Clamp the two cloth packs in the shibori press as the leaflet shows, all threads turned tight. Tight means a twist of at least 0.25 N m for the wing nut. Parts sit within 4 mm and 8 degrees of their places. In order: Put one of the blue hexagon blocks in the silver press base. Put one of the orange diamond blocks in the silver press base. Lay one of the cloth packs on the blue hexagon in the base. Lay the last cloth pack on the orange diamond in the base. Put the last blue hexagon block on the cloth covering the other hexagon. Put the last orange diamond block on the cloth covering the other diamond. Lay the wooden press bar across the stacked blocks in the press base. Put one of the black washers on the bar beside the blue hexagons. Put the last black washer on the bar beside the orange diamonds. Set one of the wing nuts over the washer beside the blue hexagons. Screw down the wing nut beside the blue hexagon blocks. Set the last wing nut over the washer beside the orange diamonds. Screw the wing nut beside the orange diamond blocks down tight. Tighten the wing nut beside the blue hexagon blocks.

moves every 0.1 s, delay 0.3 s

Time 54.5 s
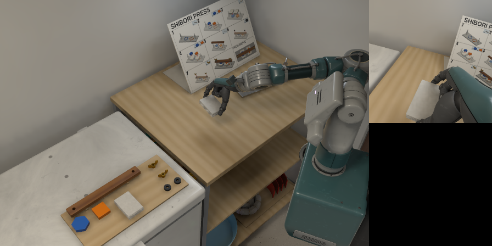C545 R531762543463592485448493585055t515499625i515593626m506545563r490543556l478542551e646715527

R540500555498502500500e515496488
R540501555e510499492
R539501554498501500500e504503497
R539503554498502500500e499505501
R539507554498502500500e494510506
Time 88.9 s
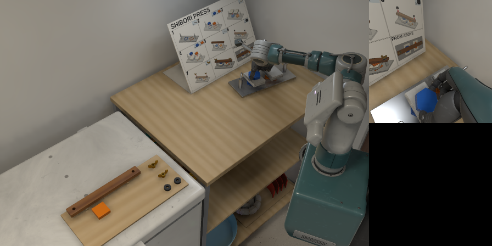C545 R576781604485598509554500584028t515517624i516574625m506545563r490543556l478542551e639720531

Rt500498500i500501500
Rt500498500i500502500
Rt500495500i500507500m500500502r500499501l500499501
Rt500491500i500511500m500499506r500499502
Rt500493500r500498506l501498505
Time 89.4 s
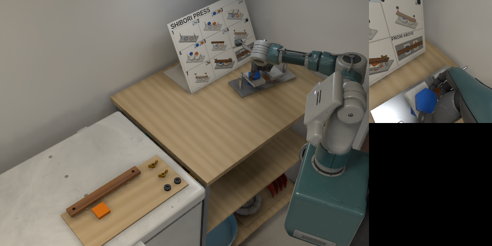C545 R576781604485598509554500584032t515514624i515576625m506545563r490543556l478542551e639720531

Rm500500506r500499504l501499503
Rm500500506r500497504l501499506
Rr500499505
Rl500499504
Rm500500501l500500502
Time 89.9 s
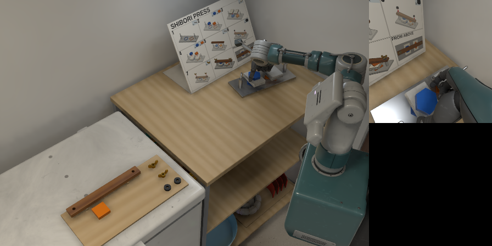C545 R576781604485598509554500584045t515506624i515587625m506544570r490541561l478540555e639720531

Rm500500501r500500502
Rr500500501
hold
R501498499
R501494499
R500488498500499500500
R498480495501495500500
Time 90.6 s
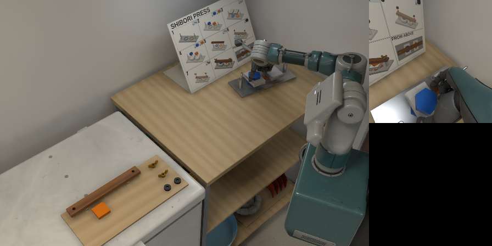C545 R576781604485598509554500584045t515506624i515587625m506544574r490540566l478539560e639720531

R494475490502491500500
R482476476505486500500
R469479462508481500500
R461484452510478500500
R458488448510478500500
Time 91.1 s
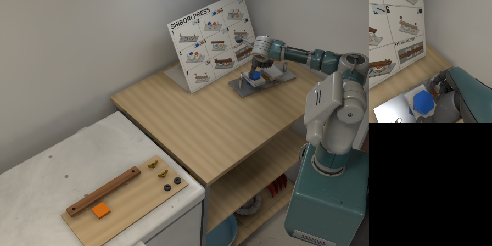C545 R574773602485598510546498589045t515506624i515587625m506544574r490540566l478539560e642720530

R457491447511478500500
R457492447511478500500
R457492447511478500500
R457492447511477500500
R457493447512477500500
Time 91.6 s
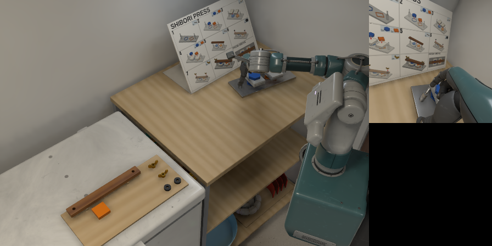C545 R553766577479596521509481598045t515506624i515587625m506544574r490540566l478539560e643719529

R458493448512477500500
R458493448511478500500
R458494448510478500500
R457496448509477499500
R457497448507477498500
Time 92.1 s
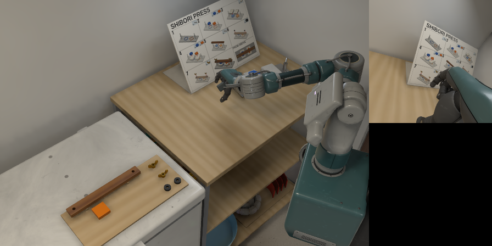C545 R530762551469590530471461587045t515506624i515587625m506544574r490540566l478539560e632720534

R457500448506477497500
R457502449505477496500
R457504450503476495500e456488505
R457505449501476494500e454483502
R457506450501475493500e455489499
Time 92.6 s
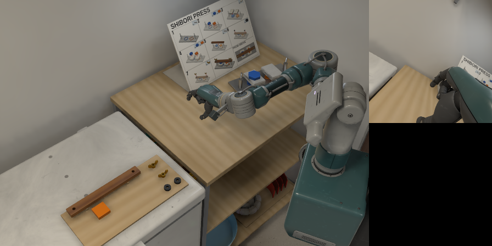C545 R507761525461588527438453563045t515506624i515587625m506544574r490540566l478539560e610724539

R457511450499474491500
R457511451498473490500
R456512451497473490500
R456512451497472489500
R456513451498472489500e447480480
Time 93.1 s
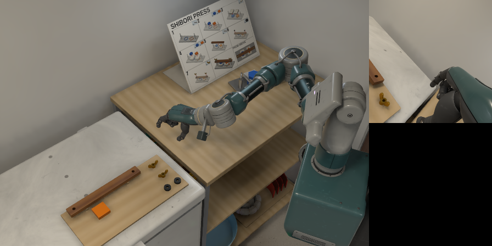C545 R484766499464593511411463528045t515506624i515587625m506544574r490540566l478539560e585719538

R456513451498472489500
R455512451498473489500
R454512452497474489500
R454512452497474490500
R457512454497476491500
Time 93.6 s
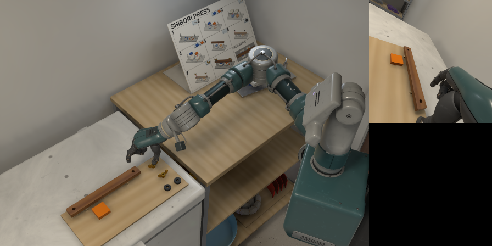C545 R462773473484598494403483481045t515506624i515587625m506544574r490540566l478539560e556712526

R462512457498478491500
R469510463498482493500
R476508470499486495500
R487505483499492498500
R496502493
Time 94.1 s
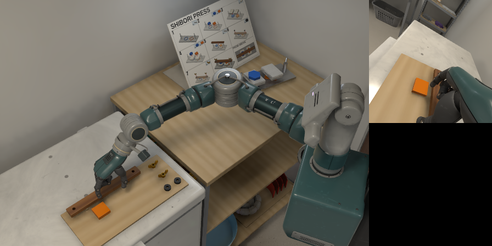C545 R440780449507599487418498442045t515506624i515587625m506544574r490540566l478539560e529724500

hold
R501499501
R500499500501500500500
hold
R501502499t500504500i500496500
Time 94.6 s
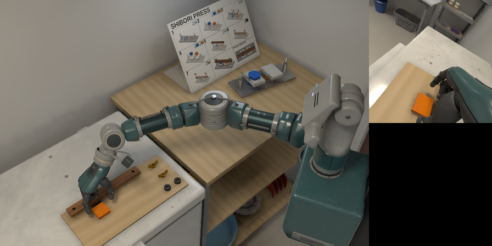C545 R436782443511598486424500435045t515506624i515587625m506544574r490540566l478539560e525727492

R501510500
R500516500t500504500i500496500
R500517499i500498500e498509493
R500514498t500507500i500492500m500500498r500501499l500500499e498507493
R501510499t500499500i500499500m500499500r500501500l501500500e498505495
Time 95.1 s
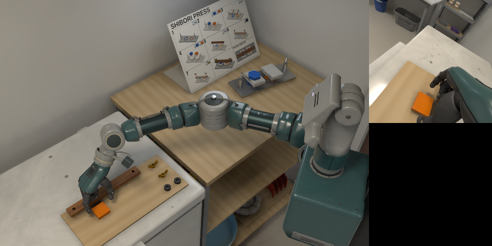C545 R435784444511599487425500434040t515509624i515584625m506544574r490540566l478539560e525729491

R502507499t501500500i500501500m500500501
Rm500500501r500500501l500500501
R501500499
hold
hold
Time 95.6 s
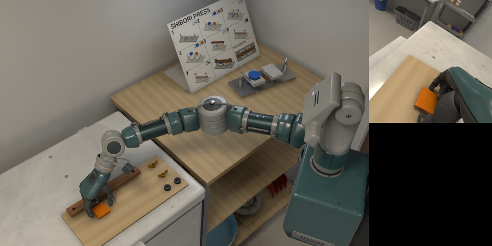C545 R435790444511599487425500434037t515511625i515582626m506543574r490541566l479539559e525731490

Rt500505500i500496500
Ri500495500
Rt500505500i500495500
Rt500504500i500495500
Rt500504500i500495500
Rt499504500i500495500
Rt499504500i499495500
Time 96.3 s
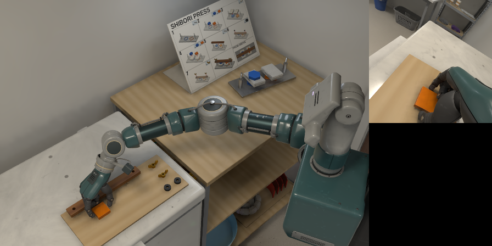C545 R435790444511599487425500434029t516516625i515577626m506544574r490540566l478539560e525731490

Rt500504499i500495499r500500499l501500499
Rt501511498i501489498m500500497r500500497l501500498
Rt502517497i503483496l501500497
Rm500500497r500500497
Rt501518497i502482496m500500497r500500497l500500497
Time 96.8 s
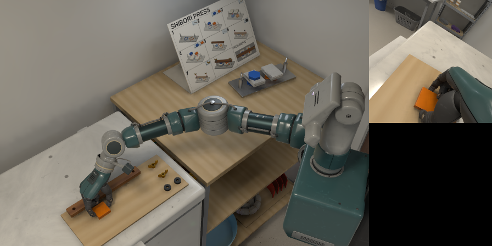C545 R435790444511599487425500434025t515518624i515573625m506543574r490540565l479539559e525731490

Rt501518496m500500497r500500497
Rm500500497r500500497l500500498
Rm500500497r500500497l500501498
R502495500500501500500
R503484501500504500500m500500497r500501497l500501498
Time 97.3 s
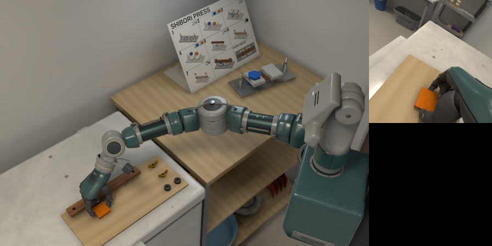C545 R435790444511599487425500434024t515520624i515573625m506544569r490540561l479540555e525731490

R508474508501508502500
R519471522502513505500m500500497l500501498
R529474536502517507500m500501498r499501499
R537478545503519508500e544462556
R541481547503520508500e547459548
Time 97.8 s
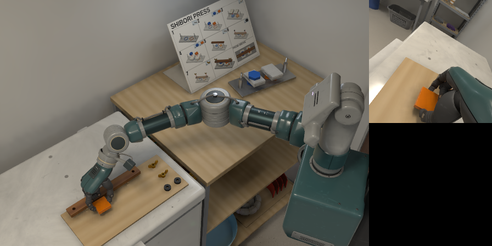C545 R438782448507599488418499443024t515520624i515573625m506544565r491541557l478541552e530724500

R543484548503520509500m500501499r500501499l500500499
R543487547503520509500
R542487548503521509500
R542487549504522509500
R541487550504522510500
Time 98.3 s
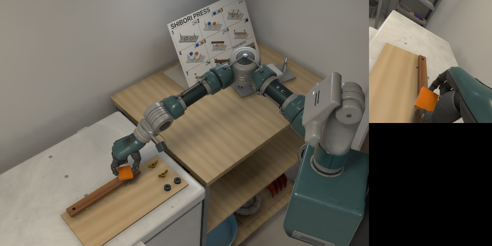C545 R458773474487599495404486475024t515520624i515573625m506545563r490542556l478542551e556707526

R541487550504522510500
R541488550505521510500e556512516
R541488550505521509500e555508511
R541488550504521509500
R541489550503521508500
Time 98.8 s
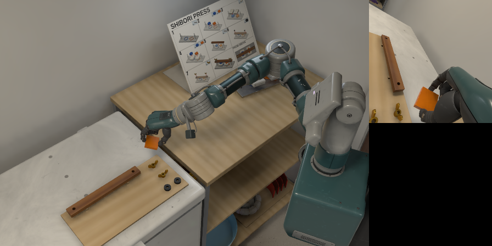C545 R479766501469595510406468510024t515520624i515573625m506545562r490542556l478542551e586712538

R542490550502521508500
R543492549501521506500
R544494548500520505500
R544496548499519504500
R545498547497519504500
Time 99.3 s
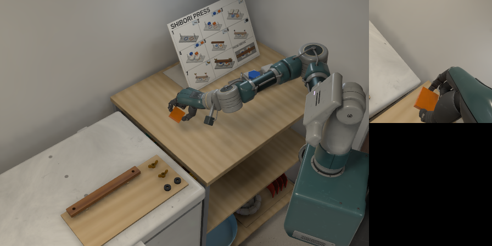C545 R500760527462589526421454542024t515520624i515573625m506545562r490542556l478542551e614718539

R547500547495519503500
R548502545493518502500
R549503544492518501500
R549504544491518500500e534508481
R549506544490518500500e530510482
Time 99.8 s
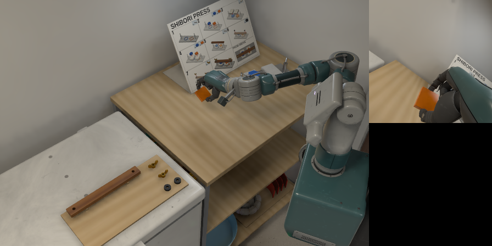C545 R524759553467589532443454568024t515520624i515573625m506545562r490542556l478542551e637721532

R549506543490518500500
R550507543489518500500
R550506544489518500500
R549506544490518500500e512503491
R549506543490518500500e509504493
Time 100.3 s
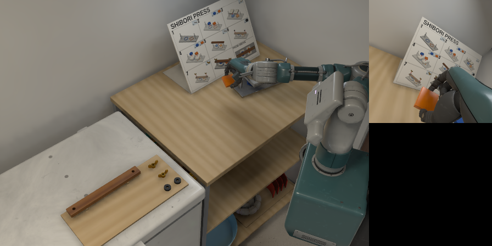C545 R550763575476594525469468590024t515520624i515573625m506545562r490542556l478542551e652725523

R550506543490518500500e503504497
R550506544490518501500
R549508543490518500500
R547509541490518500500
R541511536492517500500
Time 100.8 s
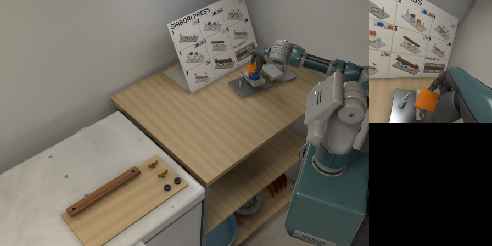C545 R577767598481597513500487599024t515520624i515573625m506545562r490542556l478542551e656726520

R529514526495515500500
R517514514497512500500
R507509505499507500500
hold
hold
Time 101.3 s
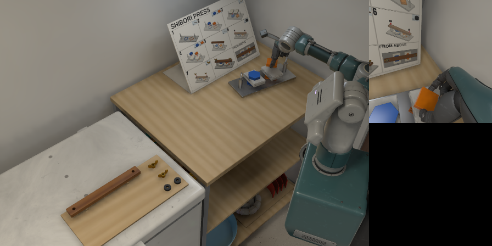C545 R595773614483598505528500596024t515520624i515573625m506545562r490542556l478542551e652724523

hold
hold
hold
R498499499
hold
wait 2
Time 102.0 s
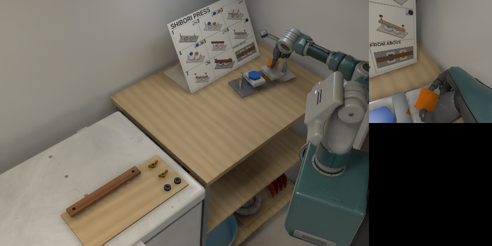C545 R595774615483598506530500595024t515520624i515573625m506545562r490542556l478542551e651724524

R501506498
R501512497e499505500
R501513498e499503501
R500509498e498500502
R500507498e498501501
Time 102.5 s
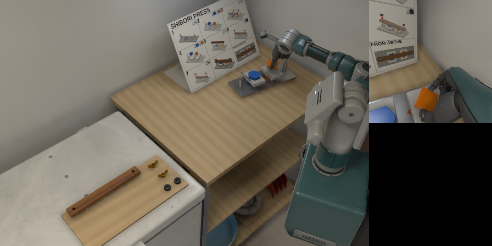C545 R595777615483598506530500595024t515520624i515573625m506545562r490542556l478542551e651725524

R499503499e498500501
R500502499
hold
hold
hold
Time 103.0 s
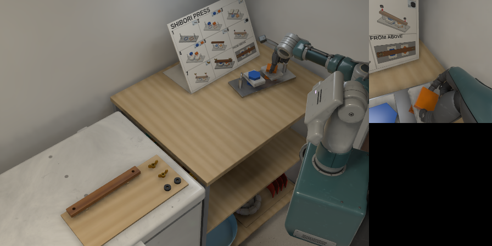C545 R595781615483598506530500596024t515520624i515573625m506545562r490542556l478542551e651725524

Rt501509499i501491499
Rt499500500i500499500
Rt500499500i500501500
Rt500498500i500501500
Rt500498500i500502500
Rt500498500i500502500
Rt500493500i500508500m500499504r500500503l500499503
Rt500492500i500508500m500498507r500499504
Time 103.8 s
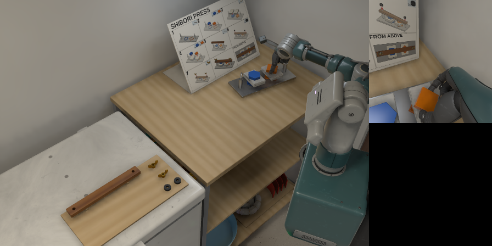C545 R595781615483598506530500595028t515517625i515575626m506545562r490542556l478542551e651725524

Rt500494500m500499508r500498507l501498506
Rm500499507l501499503
Rm500500505r500500504
Rr500500502l500500502
R500492498r500500502
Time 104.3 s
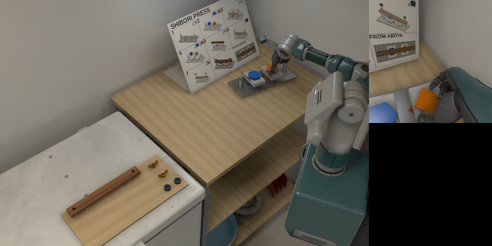C545 R595781615483598506530500595039t515510625i515584626m506544570r490541561l478540555e651725524

R500481498m500500501r500500502
R500479498r500500502l500500502
R500488498
R500496499l501500501
hold
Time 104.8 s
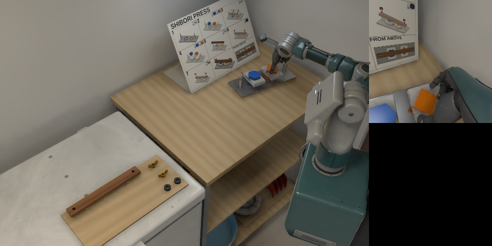C545 R595776615483598506530500595040t515509625i515584626m506543574r490541565l478539558e652725523

hold
Ri500502500m500500501
Rt500495501i502507501m499501512
Rt500487500i505515500m498515534
Rt500482499i507517499m499537547
Rt500484498i506513499m501557538
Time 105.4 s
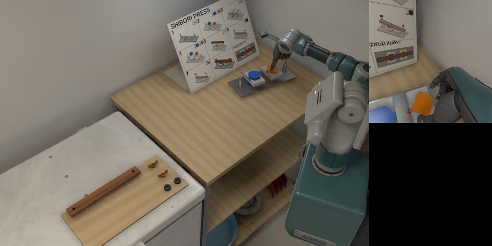C545 R595774615483598506530500595040t515509625i515585626m506543575r490541566l479539559e652725523

Ri504508498m502543518
Rm502528502
Rm500513499
Rm500508499
R496498494501498500500t500505501i501496500m500492500
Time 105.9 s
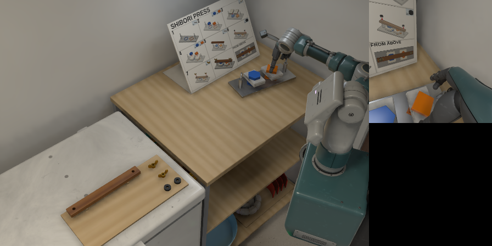C545 R595774615483598506530500595096t515489623i523604625m506597626r490541566l479539559e652725523

R488496486502496500500t500510501i501490500m500488500
R476492475504494501500t500514501m500488500
R465489464506494501500t500513501m500489500e505503496
R457487456507493502500t500512500i500494499m500488500e505503496
R454486452508493502500t500512500i500489500m500488500e501502499
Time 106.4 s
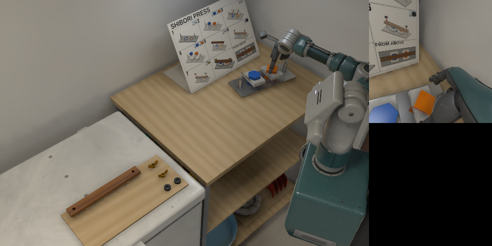C545 R592773611483598507526498596085t515495624i524594627m506596625r490541566l479539559e653725522

R453485451508492502500t500509500i500488500m500495500e497501502
R451485451508492503500t500503500i500495500m500496500
R452486451508493503500t500498500i500501500m500499500
R452487451508493503500t500503500i500499500m500496500r500500499
R452486451508493502500t500501500m500499500r500499500
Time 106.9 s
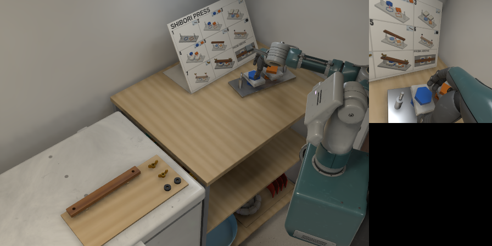C545 R569766589478596518514485598054t515513625i524581626m506582625r490541566l479539559e653726522

R452485451508492502500t500503500m500498500
R452486451508492502500t500510499i499494500m500495499r500500498l500500499
R452488451507492502500t500501500i500499500m500501500r500501500l500500501
R452490451506493502500m500502500
R452493451505493500500r500500501
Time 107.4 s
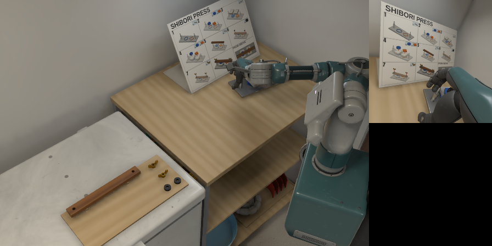C545 R544759565471591529502470596051t515514625i524580626m506579626r490540566l479539559e639721531

R451496451504492499500m500501500e437489513
R451499451502491498500e435486508
R451501451501491497500
R452505451500492495500
R451509452498491494500
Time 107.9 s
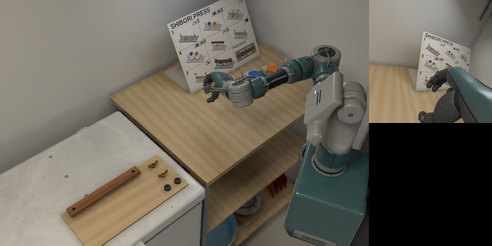C545 R518756540465588533490461592049t515515625i524579626m506579625r490540566l479539560e607716540

R452513453497491493500e438497487
R452514453496491493500e440499482
R452516453495491492500e443500478
R452517453495490491500e447502475
R452517454495491491500e450505472
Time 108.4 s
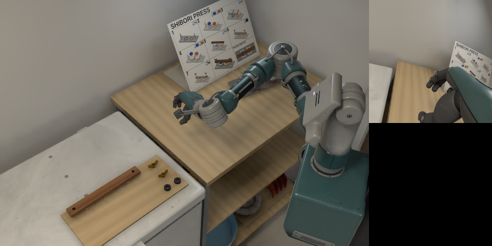C545 R493760516470592526472466590050t515515625i524579626m506579625r490540566l479539560e572713534

R453516454495491492500e453507469
R453517454495491492500e455508465
R452517454495490492500e458507462
R452517454495491492500
R453516455495491492500
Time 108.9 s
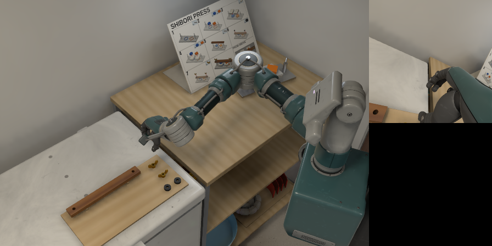C545 R468770492482597513453480586050t515515625i524579626m506579625r490540566l479539560e546715519

R454516456495491492500
R460515462496492494500
R469511470497494496500e478508460
R481506481498496497500e487503472
R492501492
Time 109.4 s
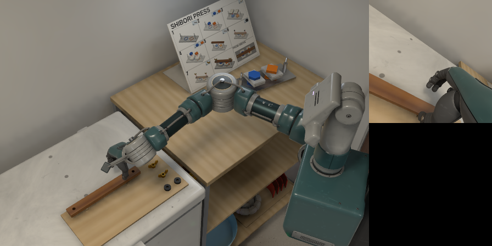C545 R443779468497600502438496579050t515515625i524579626m506579625r490540566l479539560e527721495

hold
hold
hold
hold
hold
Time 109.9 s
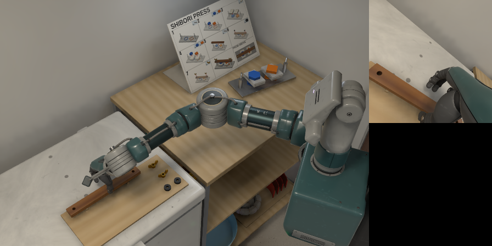C545 R437782461501600500434501576050t515515625i524579626m506579625r490540566l479539560e523722488

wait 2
R501505500
R501511500
R501515500
R500514499
R501511499
